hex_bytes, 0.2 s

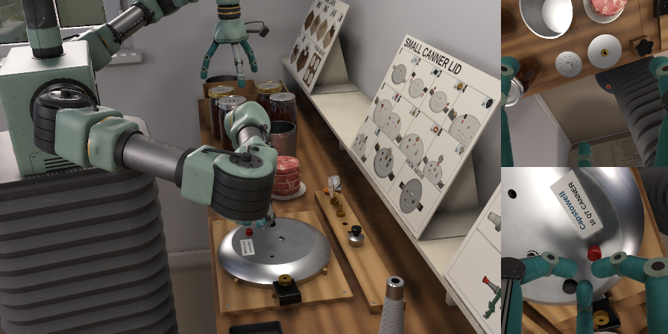R -21 615 1008, 2 100 -1, -58 2 82, 18, tips 0 -17 132, 15 8 132, -14 8 132. L -66 374 1376, 0 100 0, 29 0 -96, 142, tips 0 82 147, 71 -41 147, -71 -41 147. Base. Camera 673, -2 43 90, 100 5 0

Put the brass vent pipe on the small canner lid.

5BE7A17E58247DA8DBDE2800800800800800800800800800800800800800800800000800800800800800800800800800800800800
